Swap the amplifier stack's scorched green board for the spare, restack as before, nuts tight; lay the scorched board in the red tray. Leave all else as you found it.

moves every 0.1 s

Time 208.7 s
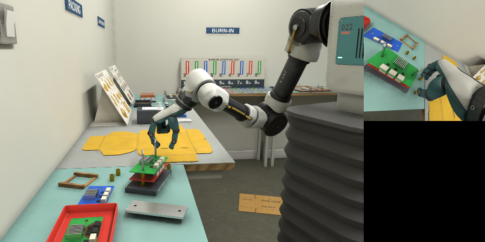C512 R488572489498600501402497522031t515523624i523569625m506569626r490540566l479539559e579554521

R510532518499501498500t501510498i500492499m500492498r500500498l500501498
R505529509t500504500i500498500m500498500r500500501l500500501
R502518502500500499500i500501500m500501500r500500501l500500501
Ri500503501m500503501
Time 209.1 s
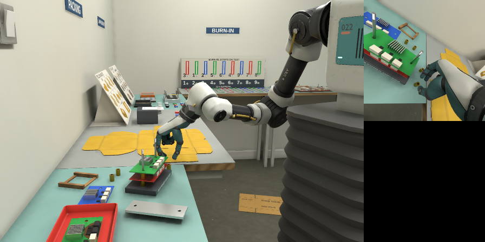C512 R491583494500600500403500523022t516528624i523565625m506565625r490540566l479539560e584551528

hold
hold
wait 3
R499499499
hold
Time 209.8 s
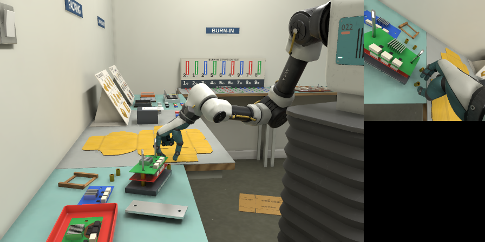C512 R491583495500600500403500523025t515527624i523567626m506567625r490540566l479539560e584551528

R499499499
hold
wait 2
R501508498
R502517497501500500500
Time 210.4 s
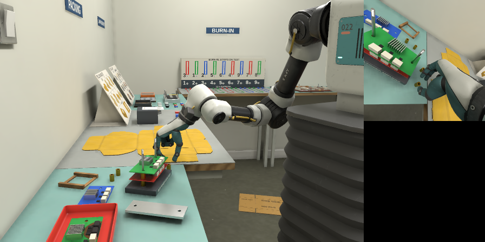C512 R491585494500600500403500523025t515527624i523567626m506567625r490540566l479539560e584552527

R502520497
R501515498
R500508499500500500500
hold
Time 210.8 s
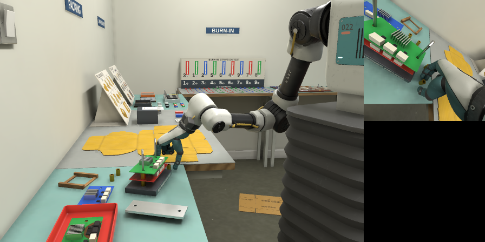C512 R491591494500600501403500523025t515527624i523567626m506567625r490540566l479539560e587554523

hold
hold
Rt500504500i500494499m500495500
hold
Ri500494500m500495500
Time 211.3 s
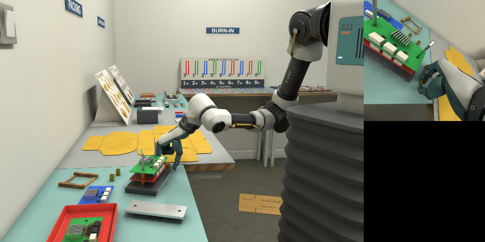C512 R491591494500600500403500523017t515530624i523562625m506562625r490540566l479539560e587554523

Rt500503500i500496500m500495500
Rt499503500i500496500m500495500
Rt499503500i500495500m500495500
Rt500503500i500495500m500495500
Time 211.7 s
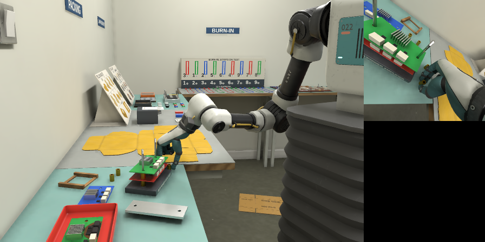C512 R491591494500600500403500523008t515533624i524557626m506556626r490540566l479539560e587554523

Rt500504500i500495500m500495500
Rt500501500i500499500m500499500
Rt501505499i499498499m500498499r500500499l500500499
R501498499t501508498i499497499m500497498r500500497l501500497
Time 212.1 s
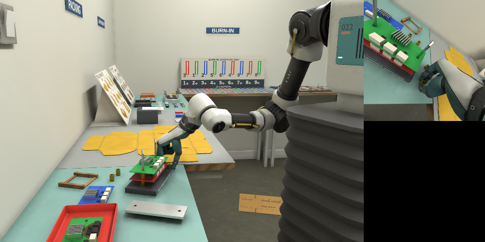C512 R491591494500600500403500523006t515533625i524555626m506555626r490540565l479539559e587554523

R500492499
R500484499t500508498i499495499m500495498r500500497l501500497
R500474499i499495498r500500497l500500497
R500466499r500500497
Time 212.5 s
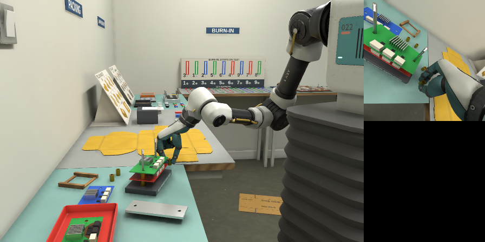C512 R491584494500600500403500523005t515534625i524554626m507554626r490540561l479539555e585553525

R499456498
R498450496m499496498r500501498l500501498
R495447492
R492449488
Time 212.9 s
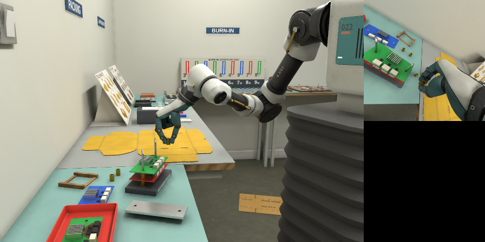C512 R490566493500600500403500523005t515534625i524554625m506554626r491540559l479540553e576547531

R485460480r499501499l500501499
R480473471
R480489469
R484498473r500501499
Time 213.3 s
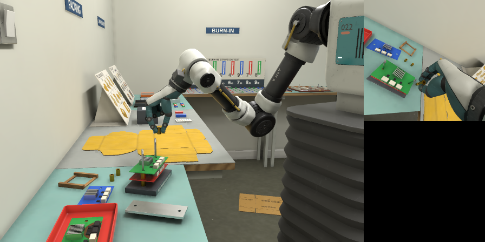C512 R483557483501600500403500523005t515534625i524554625m506554626r490541558l478541552e565555510

R491501486
R497500495
R500499500
hold
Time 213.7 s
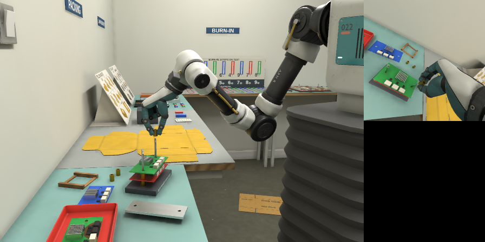C512 R481558481500600501403500523005t515534625i524554625m506554626r490542557l478541552e564556502

hold
R501500499
R501503499
R501505500
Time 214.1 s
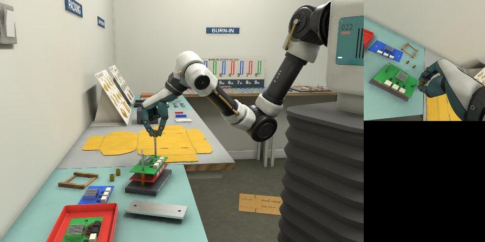C512 R481559481500600501403500523005t515534625i524554625m506554626r490542557l478541552e564557502

R500505500
R500504499
R501503499
hold
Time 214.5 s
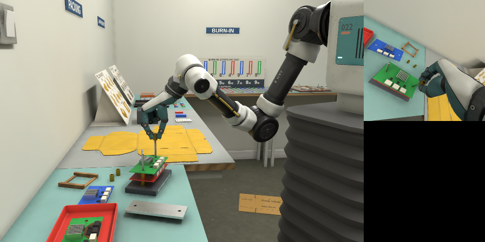C512 R481561481500600500403500523005t515534625i524554625m506554626r490542557l478541552e566557502

R501500499
hold
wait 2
R501509499
R501520499
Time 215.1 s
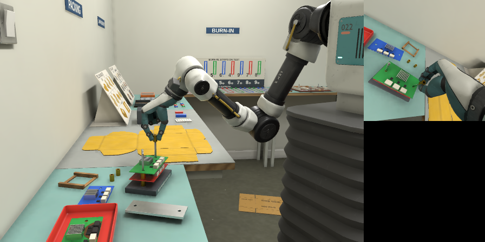C512 R481563481500600500403500523005t515534625i524554625m506554626r490542557l478541552e566557502

R501529500
R501528500
R501522499
R501515499
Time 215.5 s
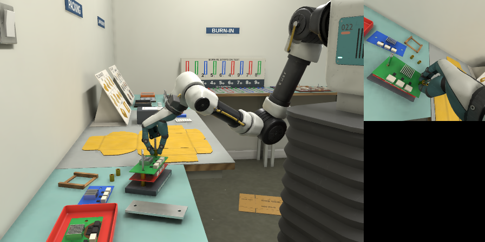C512 R481574481500600500403500523005t515534625i524554625m506554626r490542557l478541552e572559502

hold
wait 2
R501499499t500506498i500498499m500498499
Rt500502500i500499500m500499500
Rt500499500i500501500m500501500
